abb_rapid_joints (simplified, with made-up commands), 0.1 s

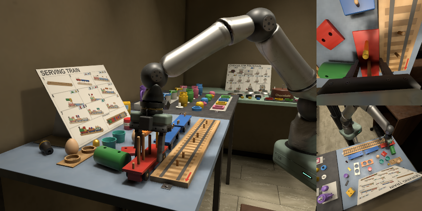R joints -8 41 0 80 9 54 -56, 659 113 38, 9 15 -99, -85 52 0, 55. Torso joints 394. Camera 742 759 318, -16 -97 -20, -99 16 1
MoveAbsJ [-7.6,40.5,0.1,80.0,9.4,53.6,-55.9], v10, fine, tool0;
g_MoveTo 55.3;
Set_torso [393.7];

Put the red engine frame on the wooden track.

MoveAbsJ [-7.6,39.6,0.1,79.4,9.2,55.1,-55.7], v40, fine, tool0;
g_MoveTo 46.0;
